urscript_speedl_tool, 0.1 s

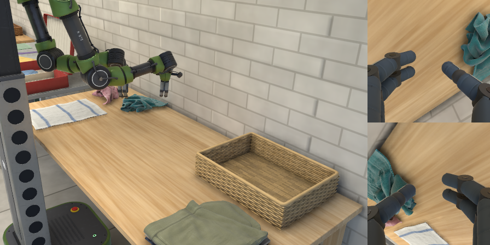R -92 612 1766, -10 95 29, 4 29 -96, 35, tips 0 -26 145, 12 25 146, -12 26 146. L -284 611 1735, 4 98 20, 8 -21 98, 34, tips 0 26 146, 12 -25 147, -12 -26 147. Base. Camera 777, 1 41 91, 100 -2 0

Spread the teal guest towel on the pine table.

speedl(in_tool([0.000, 0.000, 0.000, 0.00, 0.00, 0.00]), a=5) # right
rq_move(185) # right
set_thumb([0.000, 0.000, 0.000]) # right
set_index([0.000, 0.000, 0.000]) # right
set_middle([0.000, 0.000, 0.000]) # right
speedl(in_tool([0.000, 0.000, 0.000, 0.00, 0.00, 0.00]), a=5) # left
rq_move(185) # left
set_thumb([0.000, 0.000, 0.000]) # left
set_index([0.000, 0.000, 0.000]) # left
set_middle([0.000, 0.000, 0.000]) # left
set_base([0.027, 0.064, -0.01])
